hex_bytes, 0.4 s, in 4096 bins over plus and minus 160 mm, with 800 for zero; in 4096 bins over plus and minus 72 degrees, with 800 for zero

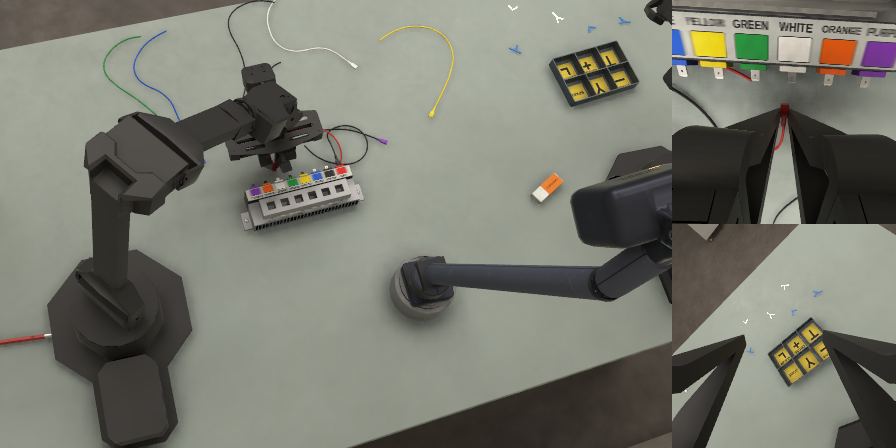R 679 1058 789, -17 78 60, 91 35 -20, 66. L 54 1236 576, 3 100 0, -95 3 -31, 6. Camera 2057, 12 93 35, 99 -13 0

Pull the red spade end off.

80080080080080080000082D8198727DC8247F7AB9
